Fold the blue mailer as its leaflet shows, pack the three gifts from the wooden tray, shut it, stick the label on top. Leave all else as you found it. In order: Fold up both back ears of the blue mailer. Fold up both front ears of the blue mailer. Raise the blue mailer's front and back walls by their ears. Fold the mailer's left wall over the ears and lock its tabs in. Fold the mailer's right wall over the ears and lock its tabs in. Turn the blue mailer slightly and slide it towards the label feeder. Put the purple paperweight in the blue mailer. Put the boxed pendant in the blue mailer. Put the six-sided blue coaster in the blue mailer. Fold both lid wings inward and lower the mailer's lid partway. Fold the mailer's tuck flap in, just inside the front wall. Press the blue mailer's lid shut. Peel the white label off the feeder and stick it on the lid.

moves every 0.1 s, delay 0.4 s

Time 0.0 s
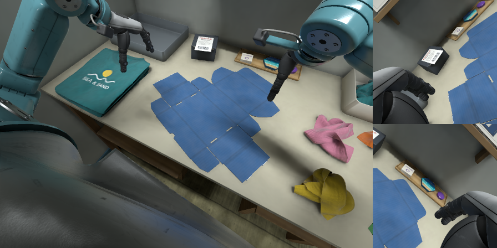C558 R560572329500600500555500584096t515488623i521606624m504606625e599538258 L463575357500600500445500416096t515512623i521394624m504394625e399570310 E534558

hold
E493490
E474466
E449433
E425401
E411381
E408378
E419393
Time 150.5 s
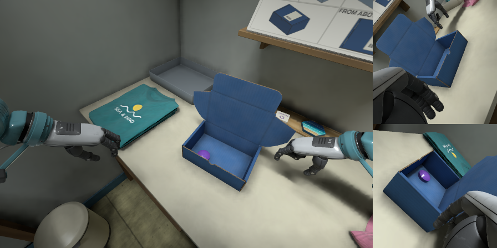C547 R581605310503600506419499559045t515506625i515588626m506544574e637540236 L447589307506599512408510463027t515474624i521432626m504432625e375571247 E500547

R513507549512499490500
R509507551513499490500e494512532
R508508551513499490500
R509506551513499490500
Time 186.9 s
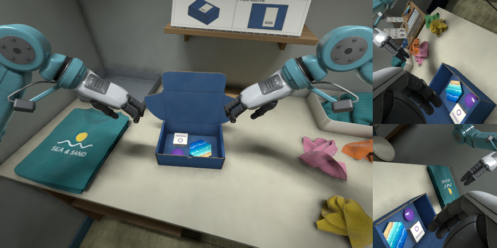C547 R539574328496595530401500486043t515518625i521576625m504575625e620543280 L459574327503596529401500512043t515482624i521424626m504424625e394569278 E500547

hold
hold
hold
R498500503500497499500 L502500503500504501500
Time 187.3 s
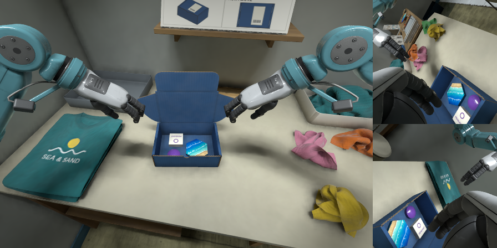C547 R539574328496595530401500486043t515518625i521576625m504575625e620543278 L459574327503596529401500512043t515482624i521424626m504424625e394569280 E500547

R497499506500493497500 L505499506500508503500
R495498509500488496500 L507498509500512504500
R493498510499485495500 L508499510500515505500
R493498509499483494500 L509499510499516506500
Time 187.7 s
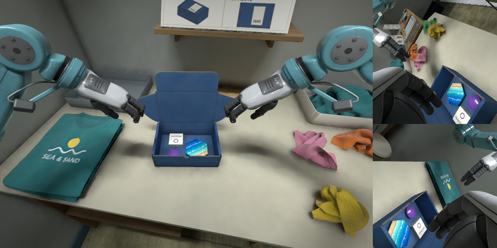C547 R539574328496595530401500486043t515518625i521576625m504575625e620543278 L459574327503596529401500512043t515482624i521424626m504424625e393569280 E500547

R493498509500483494500 L509498510499517506500
R493498510500483494500 L509497510500518506500e517483517
R492498510500483494500 L509498510500518506500e514479516
R492498512500483493500 L509498511500517506500e514476515
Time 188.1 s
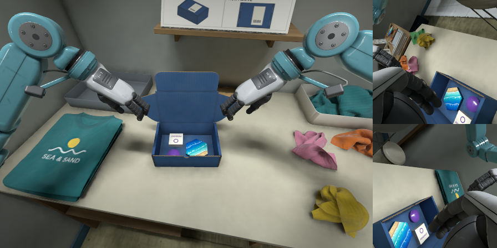C547 R537573331496596528405506468043t515518625i521576625m504575625e614542284 L462574331503596529405494530043t515482624i521424626m504424625e399566285 E500547

R492498515500484493500 L510499514500517506500e518475515
R490499523500485494500 L513499523500516505500e524471517
R490500531500487495500 L514500532500513505500e530467517
R493503541500492497500 L509502542500507503500e534469515
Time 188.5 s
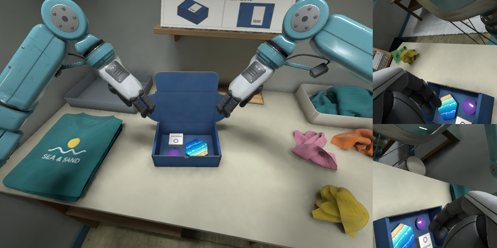C547 R534573335497596527415512448043t515518625i521576625m504575625e605541292 L466573334502596527415487551043t515482624i521424626m504424625e406559293 E500547

R498507544 L503507545e537476512
R500521531 L500520532501500500500
R500531514 L500531515
R501531503 L500531503
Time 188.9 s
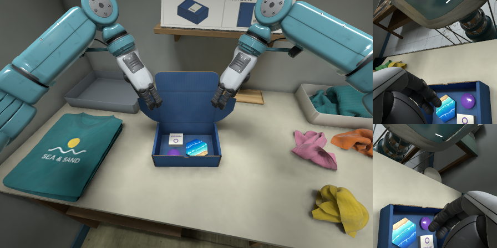C547 R530572346500597526431519430043t515518625i521576625m504575625e590537300 L471573346500597526431481570043t515482624i521424626m504424625e416547300 E500547

R500522500 L500522499
R500511499 L499512499
R500504499
hold
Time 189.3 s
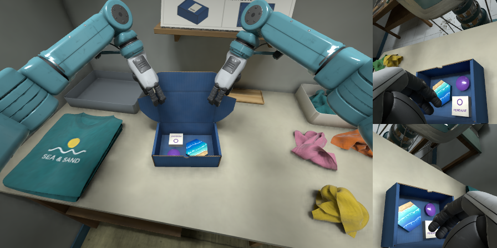C547 R530582357500597526432519429043t515518625i521576625m504575625e577539304 L471582357500597526432481571043t515482624i521424626m504424625e427543303 E500547

hold
R499499499500516505500e519502495 L502499499500484495500
R497498498500531509500 L503498497500469491500
R497498495500535510500 L503497494500465490500
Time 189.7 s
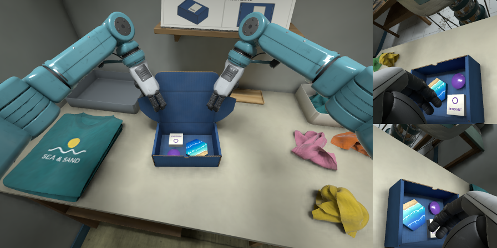C547 R530586356500596527432520429043t515518625i521576625m504575625e579542304 L471586356500596527432481570043t515482624i521424626m504424625e426547303 E500547

R497498493500532509500 L503497493500468491500
R497498492500529509500 L503498493500471491500
R496498492500528509500t501501500m499500500 L504498493500473491500t502499501e474510486
R493498493500526508500t502501500e521500488 L507498493500475492500
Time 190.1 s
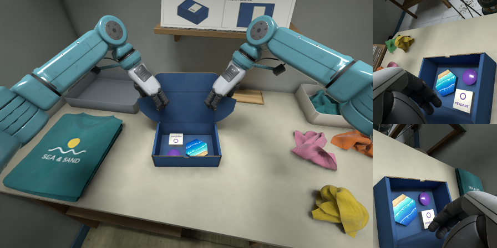C547 R529586356500596527414514451043t515518625i521576625m504575625e586543302 L472586356500596527414486549043t515482624i521424626m504424625e419551301 E500547

R491498494499523507500t503502500 L509499494499477493500t504498501
R489498495498518506500t504502500 L510499495497482495500t505497500
R488499496496512504500t505503500m499502500 L511499496495488496500
R489499498494504501500 L512500497494496498500t505495500
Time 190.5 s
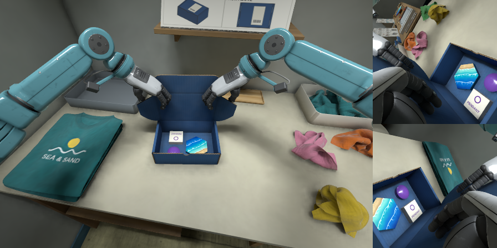C547 R528585353500596527401503491044t512517624i521576625m505575625e599546296 L473585353500596527400497509045t512484624i521424626m505424625e407557294 E500547

R490499499493498500500t504504500 L510501498493502500500
R492499500492497500500t503505500m499503501 L508500500493503501500t503493499
R494499502493498500500 L506500502493502501500
R496499502495499500500t501505499i500499500m500501500 L504500501495501500500t501493499
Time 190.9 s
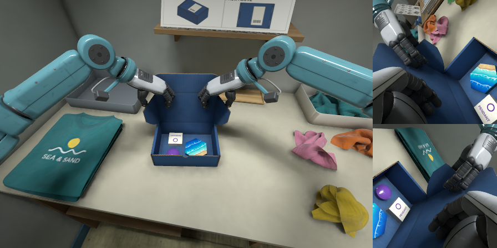C547 R523585351500597523401497513045t514515625i521576625m504574625e602546294 L477584351500597523401503487046t515486625i521424626m504425625e404558292 E500547

Rt499507499i500497500m501498499 Lt500494499
Rt499510499i500495499m501497499 Lt499494499
R499499499
Rt500502500i500503500m500501500 Lt499494500
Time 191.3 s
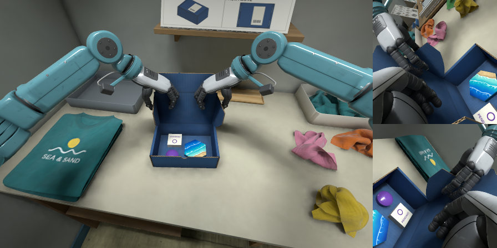C547 R521584351500599513401499510047t517515625i521576625m503577626e597546296 L480584351500599513401501489044t518484625i521424626m504424625e409557295 E500547

Rt500501500 Lt499495500
Ri500500501m500499501 Lt499497500i500503500m500502500
Rt500502500i500496501m500496501 Lt499500500i500506500m500505500
Ri500495500m500495500 Lt499501500
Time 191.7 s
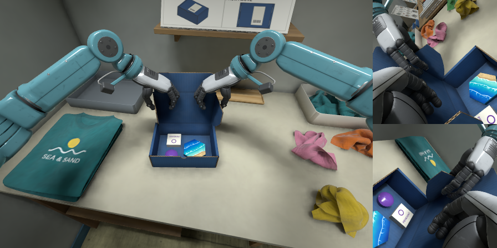C547 R521584351500599512401499510040t515518624i521571625m504574625e596546297 L480584350500599512401502489043t516482624i521424626m504424625e409557295 E500547

Ri500494500m500494500 Li500506500m500505500
Rt501502500i500494500m500494500 Li500506500m500505500
Ri500494500m500495500 Li500506500m500505500
Ri500494500m500494500 Li500506500m500505500
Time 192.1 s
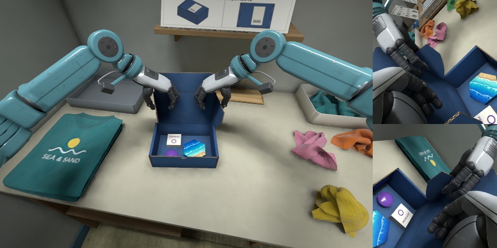C547 R521584351500599512401499510043t515515625i521572626m504573626e596546297 L480584350500599512401502489040t515483625i521428626m504427625e410557295 E500547

Ri500494500m500494500 Li500506500m500505500
Ri500494500m500494500 Li500506500m500505500
Ri500494500m500494500 Li500506500m500505500
Ri500494500m500494500 Li500506500m500505500
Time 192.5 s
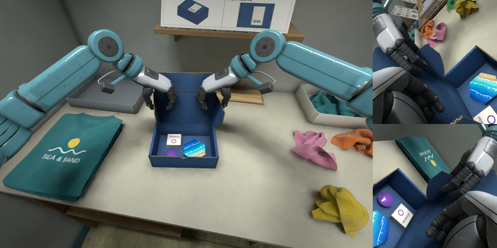C547 R521584351500599512400499510037t515514625i521565626m504566626e596546297 L480584350500599512401501490036t515485625i521435626m504433625e410557296 E500547

Ri500493500m500494500 Li500506500m500505500
Ri500494499m500494499 Li500507500m500505500
Rt500506499i500497499m500499499 Lm500505500
Rt501514499i500495498m500499499 Lm500505500
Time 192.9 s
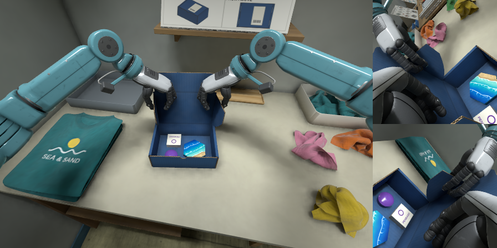C547 R521584351500599512400499510031t515514625i521558626m504560626e596546297 L480584350500599512401501490030t515485625i521441626m504439625e410557296 E500547

Rt502524496i499490496m500496498 Lt500492500i499503499m500501500
Rt503533491i499484492m500492496 Lt501482497i499508496m500502498
Rt503530490i499486492m500492496 Lt502472494i498514494m501505497
Rt502525491i499488494m501491497 Lt504466489i498517491m501508495
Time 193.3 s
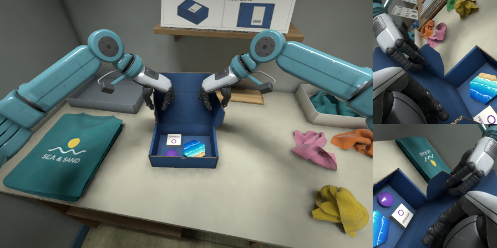C547 R521584351500599512400499510023t515514625i521551625m504553625e596546297 L480584350500599512401501490023t515485625i522449626m504446625e410557296 E500547

Ri499485493 Lt503473491
Rt502524491i499483492 Lt503473491i499516491m500506498
Rt502527490m500495499 Lt502473491m500504500
Ri498484491m499496499 Lm500504500
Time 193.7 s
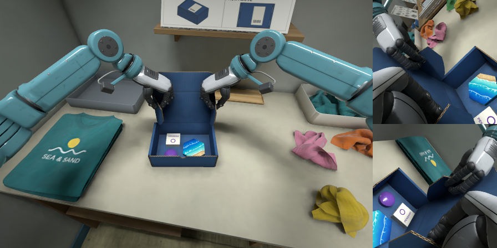C547 R521584351500599512400499510000t516531622i519543622m504546621e596546297 L480584351500599512401501490005t515474623i519457623m505450623e410557295 E500547

Rt502528489i498485491m499497499 Lt503471490m500504500
Li498517490m500503499
hold
hold
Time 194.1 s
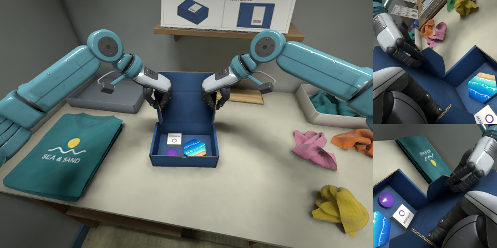C547 R521584351500599512401499510000t516529624i520541622m506542622e596546297 L480584351500599512401501489000t515471623i520457623m505457621e410557295 E500547

R498501495505500500500 L499501495504501500500
R498503490510501500500 L497504490509502500500
R498506484514502500500 L495507484514502500500
R498508481517502500500 L494509481517502499500
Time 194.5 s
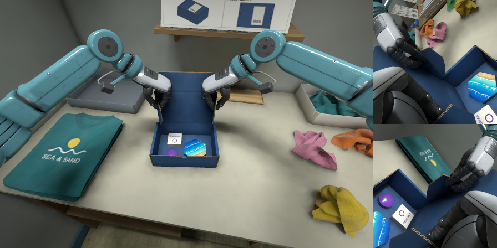C547 R521584351500599512401499510000t516529624i520542622m504542622e596546297 L480584351500599512401501489000t515471624i520457623m504459621e410557295 E500547

R498510480518501500500 L495511480518502499500
R498512480518500500500e519505485 L497513481519501500500t504473490m501504498
R498514481518499499500 L500514482519500500500
R498515481518499499500 L500515483518500499500
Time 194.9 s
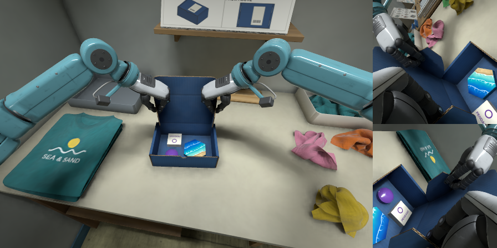C547 R521586348501597524401498512000t516530623i520542622m504542622e601546294 L479586348500597524400502491000t514470624i520457623m504459621e404559292 E500547

R498517482518499500500 L500517484518500499500
R499518483519499500500 L500518484519501499500
R499518485519500500500 L501518485519501499500m500505497
R499519486519500500500 L501518487518500499500
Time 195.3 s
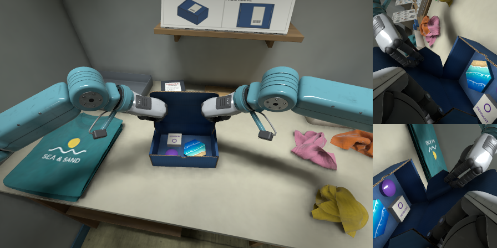C547 R520590340502586551401496511000t516530623i520542622m504542622e609549288 L477590340500586552400505493000t514470624i520458623m505458622e394565282 E500547

R498520487519500500500 L501519488518500499500
R499522488519500500500 L501520489519500500500
R499522490518500499500 L500520490519501500500
R499522491518500499500 L501519491519501499500
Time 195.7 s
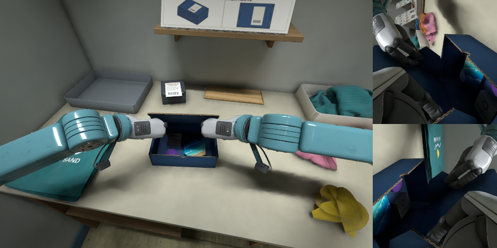C547 R520595335502572570401493510000t516530623i520542622m504542622e613559282 L477595335501571570400507495000t514470624i520458623m505458622e389573272 E500547

R499521493517500500500 L501518493518500499500
R499520494515499500500 L501517494515500500500
R499516496511499499500e497516486 L501512496511500500500
R498511497507500500500 L501508497507500500500
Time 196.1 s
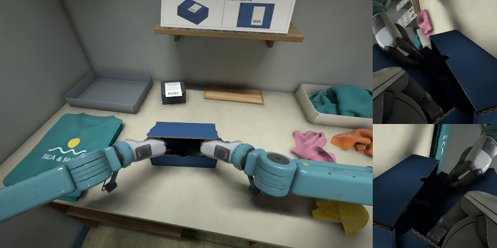C547 R520602330502548588401491508000t516530623i520542622m504542622e614573273 L477603331502548588400509497000t514470624i520458623m505458621e388583259 E500547

R498505498501500500500 L501502499
R499499499496499500500 L501496500498501500500
R499492501491499500500 L501488502491501501500
R499487503486500501500 L501484503486500501500
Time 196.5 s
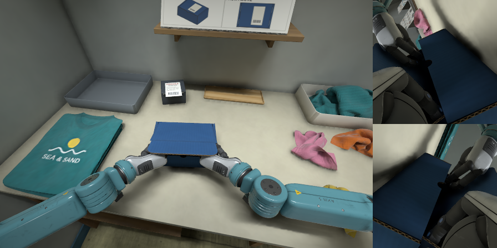C547 R520608329502530595401491505000t516530623i520542622m504542622e612582265 L477609329502531595401510499000t514470624i520458623m505458621e391593246 E500547

R499486503485500501500 L501483504486500501500t505473490
R499488503487500500500 L501486503488501500500
R499493502492499500500 L501491502492501500500
hold
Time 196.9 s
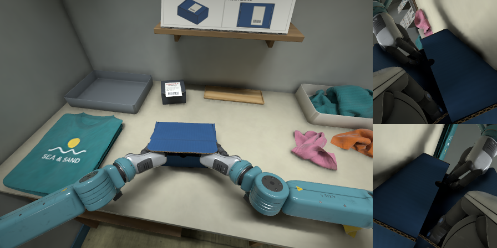C547 R520606329502536593401491506000t516530623i520542622m504542622e613581266 L477607330502537593400510498000t514470624i520458623m505458621e390591249 E500547

hold
hold
Rt501514496i499492496m500498499 Lt503486496i499509495m500503498
Rt500501500i500499500m500499500 Lt499500500i500501500m500501500
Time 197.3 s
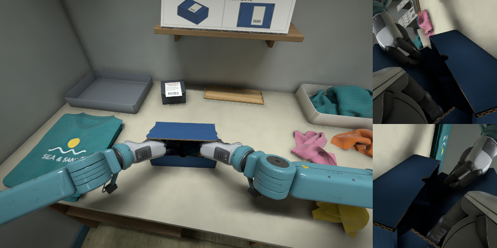C547 R520602330502549587401491507000t516530623i520542622m504542622e613574272 L477603331502549587400509497000t514470624i520458623m505459621e388584258 E500547

Rt500499500i500501500m500501500 Lt500501500i500499500m500499500
Rt500499500i500501501m500502500 Lt500501500i500498500m499498500
Rt501500499i500503501m500503500 Lt500500499i500495501m500497500
Rt501499499m500503500 Lt501500499i500496500m500496500
Rt501495500i501514502m499514502 Lt501504499i501482502m500485502
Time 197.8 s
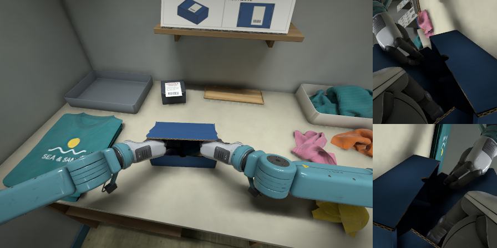C547 R520602330502550587401491507000t516529624i520542623m504543623e614573273 L477603331502550587400509497000t514472624i520457623m505459621e388583259 E500547

Rt501492500i501522503m500520502 Lt501506500i501480502m499480503
Rt501493501 Lt501505500i501484501m499483503
Rt500497500i500513500m501510501 Lt502502500i500489501m499490502
Rt500503501i500506500 Li500494501m500495501
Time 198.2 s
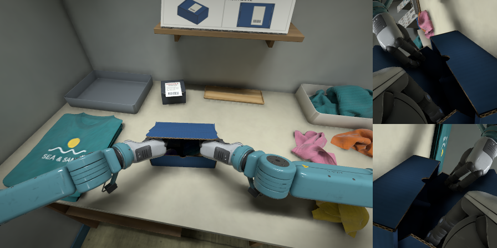C547 R520602330502550587401491507004t515525624i520542622m504545623e614573272 L478602331502550587400509497005t514476624i520457623m505456621e388583259 E500547

Rt500505500 Lt502498501
Rt500506500 Lt502497501
Rt500505500 Lt501496500
Rt500505500 Lt501496500
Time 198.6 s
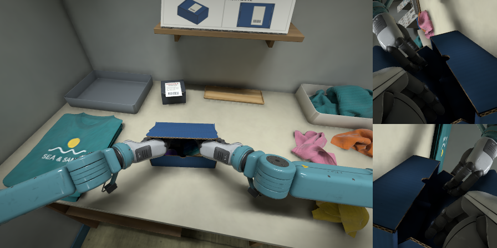C547 R520602330501550587401491507032t515517624i521563625m504565625e613573273 L478602331502550587400509497031t514483624i521437624m504436624e388583259 E500547

Rt500505500 Lt501496500
Lt501496500
Rt500505499 Lt501496500
hold
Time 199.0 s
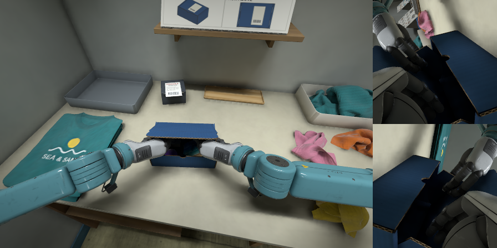C547 R520602330502550587401491507029t515523624i521566625m504566625e614573273 L478602331502550587400509497034t515482625i521434625m504433625e388583259 E500547

R500501498502500500500t499502499i500504500m500504500 L500501498502500500500t501500499i500497500m500497500
R500501495506500500500t499500500 L499501496507500500500t500501499
R500502491512500500500 L499502491512500500500t500502499i500497500
R500503486516500499500t501500500 L499503486516500499500e501517469
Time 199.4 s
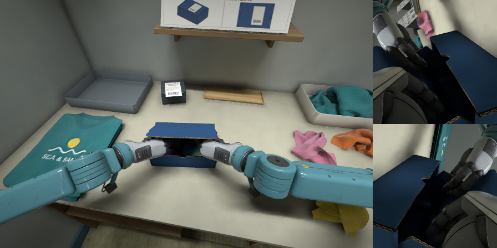C547 R520602330502550587401491507027t515524625i521566625m504566625e614573272 L477602331502550587400509497032t516480625i521434625m504433625e388583259 E500547

R501504481519500499500 L498504481518500499500
R503504478520501499500e501519473 L497504478519500499500
R510504480519501500500t501499500 L490503480519499499500
R521502484518500500500 L479502486519499500500t500500501
